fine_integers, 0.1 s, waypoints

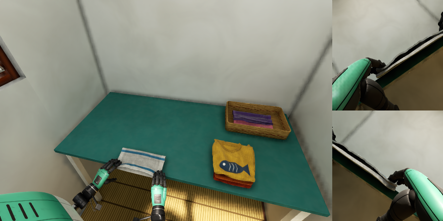R 563 -125 774, 81 27 -52, 50 17 85, 96, tips 15 -12 123, 20 97 126, 3 106 125, -13 107 122, -28 105 102. L 562 123 770, 81 -26 -53, -50 16 -85, 96, tips 15 12 123, 21 -105 124, 4 -106 125, -12 -107 122, -28 -105 102. Base. Camera 146 -350 1651, 74 26 -62, 31 -95 -4
56262,-12548,77431,13648,18927,10560,9600,1498,-1244,12276,2028,9741,12577,348,10589,12498,-1290,10712,12202,-2808,10462,10207,56199,12254,77027,-13723,18867,-10492,9600,1475,1179,12313,2143,-10469,12418,446,-10645,12543,-1245,-10727,12193,-2801,-10459,10208,0,0,0

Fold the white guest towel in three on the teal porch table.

56437,-12563,77199,13777,19073,10383,9600,1489,-1275,12330,2028,9143,12777,354,10511,12540,-1283,10709,12205,-2800,10478,10215,56174,12233,77041,-13765,18957,-10379,9556,1478,1196,12320,2039,-9669,12613,432,-10574,12600,-1240,-10721,12197,-2770,-10411,10261,14,4,0
